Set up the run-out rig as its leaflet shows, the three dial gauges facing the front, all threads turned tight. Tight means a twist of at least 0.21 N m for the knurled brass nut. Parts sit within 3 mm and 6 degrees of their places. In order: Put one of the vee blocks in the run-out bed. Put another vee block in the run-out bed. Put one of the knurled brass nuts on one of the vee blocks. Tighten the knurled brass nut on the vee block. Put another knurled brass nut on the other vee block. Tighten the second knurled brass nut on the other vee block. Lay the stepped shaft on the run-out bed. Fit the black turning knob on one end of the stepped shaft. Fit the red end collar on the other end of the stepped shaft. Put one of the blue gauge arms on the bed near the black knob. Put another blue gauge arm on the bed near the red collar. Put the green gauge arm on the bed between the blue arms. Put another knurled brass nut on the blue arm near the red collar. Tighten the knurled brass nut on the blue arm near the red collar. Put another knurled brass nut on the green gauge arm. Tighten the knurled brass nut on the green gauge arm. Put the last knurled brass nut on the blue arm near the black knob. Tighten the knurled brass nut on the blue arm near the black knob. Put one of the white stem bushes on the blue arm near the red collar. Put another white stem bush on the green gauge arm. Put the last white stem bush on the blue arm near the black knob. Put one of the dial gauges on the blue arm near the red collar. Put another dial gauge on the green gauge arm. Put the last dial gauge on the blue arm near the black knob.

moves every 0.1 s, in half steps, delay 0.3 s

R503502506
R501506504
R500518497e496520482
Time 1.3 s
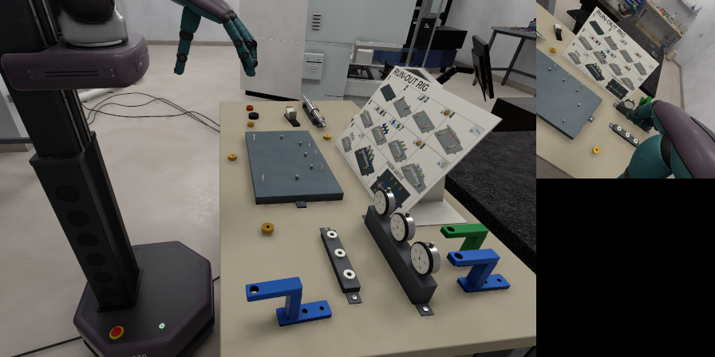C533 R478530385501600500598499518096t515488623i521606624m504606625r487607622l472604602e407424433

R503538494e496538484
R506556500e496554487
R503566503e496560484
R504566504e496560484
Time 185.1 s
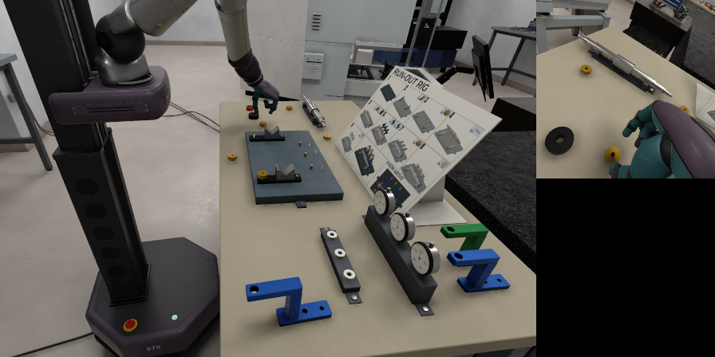C533 R499599517488597519597507523024t515520624i515574625m507543574r490540566l479539559e478489434

R499498504486544494500
R500498506483544497500
R501500504484544501500
R501500504483542503500e510508552
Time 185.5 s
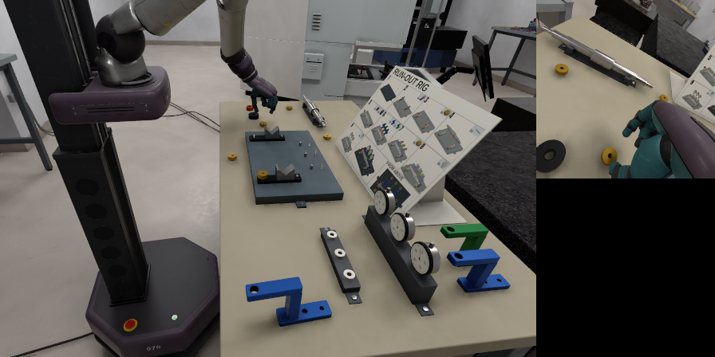C533 R499598517499599512600502495024t515520624i515574625m507543574r490540566l479539559e482489447

R500510503486536503500
R500524503490526501500
R500528503
hold
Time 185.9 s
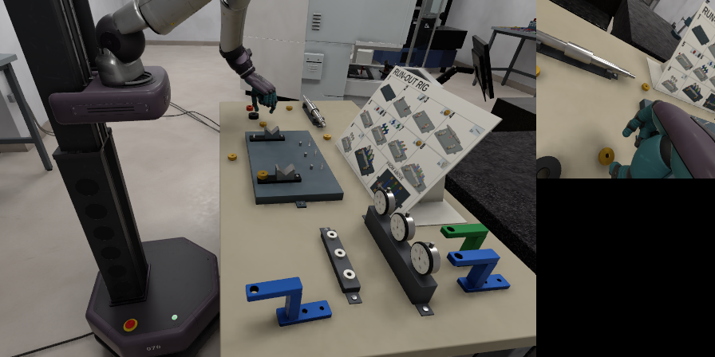C533 R499598517501600504596501472024t515520624i515574625m507543574r490540566l479539559e483490455

R501510501499502501500
hold
hold
R500524506
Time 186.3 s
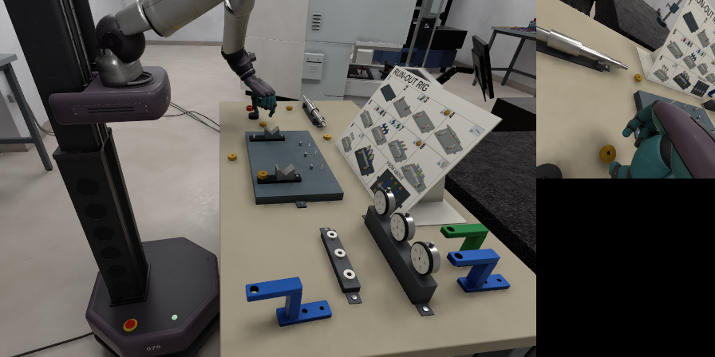C533 R499601517500600500592500462024t515520624i515574625m507543574r490540566l479539559e486494460

R499546507500498500500
R499558507
R501552504
R500534503
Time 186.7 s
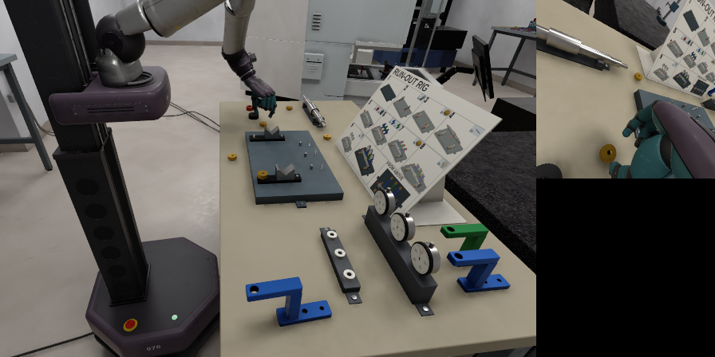C533 R499602517500600500592500461024t515520624i515574625m507543574r490540566l479539559e486494460

hold
hold
hold
hold
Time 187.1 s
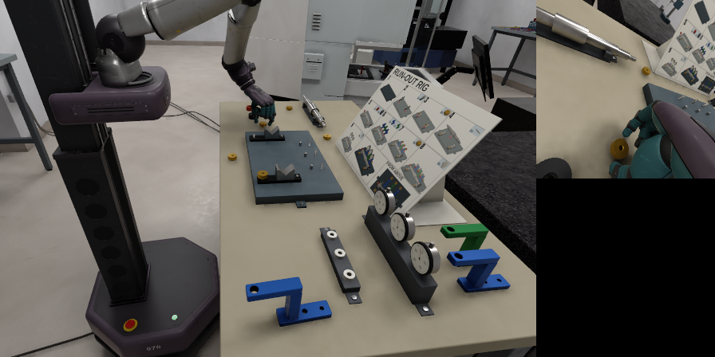C533 R498610518500600500592500462024t515520624i515574625m507543574r490540566l479539559e489500464

Rt500505500i500495500
hold
R503502503
Rt500504500i500495500
Ri500495500
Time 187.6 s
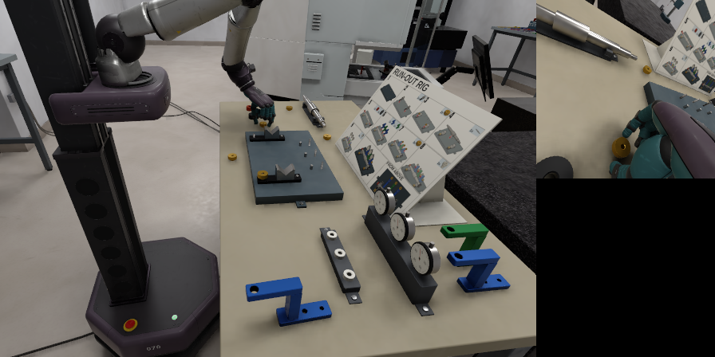C533 R498611518500600500592500462021t515522624i515571625m507543574r490540566l479539559e489500464

Rt500503500i500495500
Rt500504500i500499500
Rt500503499i500496499
Rt500510498i501489497m500500498r500500498l500501498
